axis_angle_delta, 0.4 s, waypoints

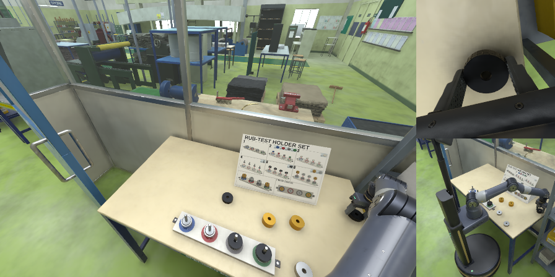R 622 -334 21, -1 1 -100, 4 -100 -1, 57. Base. Camera 23 184 753, 74 29 -61, 37 -93 0

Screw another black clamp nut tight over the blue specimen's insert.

position: -2.9 7.4 2.0; rotation: 0.01 -0.02 1.00 25.0; gripper: 4.7
base: 0.0 0.0 0.0
